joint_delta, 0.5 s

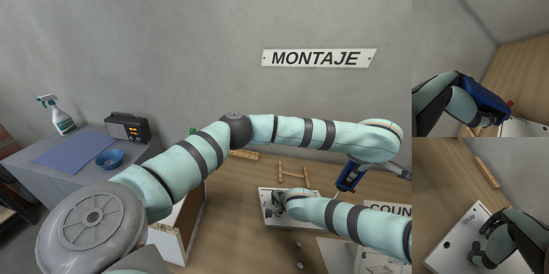R joints 96 4 -113 65 73 -33 77, 490 157 18, 0 0 -100, 76 65 0, 9, tips 14 24 90, 15 55 91, 5 37 62. L joints 89 29 -72 72 79 -86 92, 620 21 212, 5 0 -100, -100 -1 -5, 38, tips 13 -12 105, 18 -65 105, 3 -61 105. Torso joints 323. Base. Head 47 32. Camera 80 66 591, 55 62 -57, 73 -68 -4

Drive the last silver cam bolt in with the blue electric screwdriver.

R500498500495507501492499t500500500m500500500 L492496496496491510496485t498484498i500500500m501516494 B500500500
